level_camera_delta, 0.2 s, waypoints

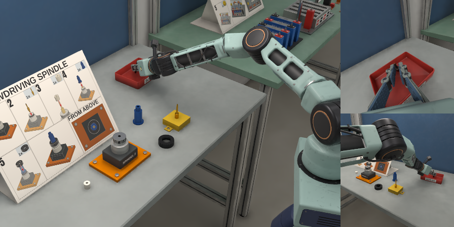R -102 933 1593, -42 49 76, 87 0 48, 13. Camera 977, 2 59 81, 100 -3 0

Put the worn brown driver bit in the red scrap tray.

R505514490498500499487
